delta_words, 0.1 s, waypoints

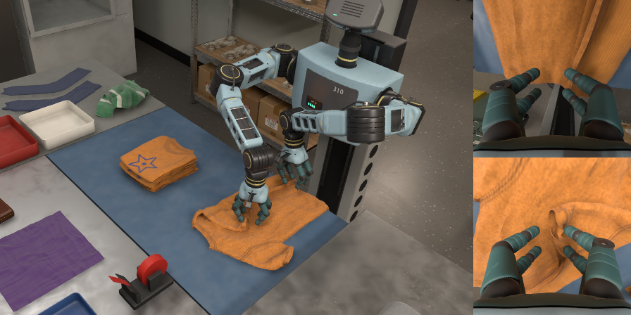R 106 961 987, -1 100 1, -97 -1 23, 35, tips 19 -26 131, 19 25 131, -19 26 131, -19 -26 131. L 255 941 1141, 15 98 -14, -69 21 69, 35, tips 19 25 131, 19 -25 131, -19 -26 132, -19 25 131. Base. Camera 994, 4 60 80, 100 -7 0

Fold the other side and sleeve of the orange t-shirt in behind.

R right 10 up 10 near 3 tipaway 0 open 1t500500500i500500500m500500500r500500500 L right 0 open 1t501501499i500500500m500501500r500500500 B500500500
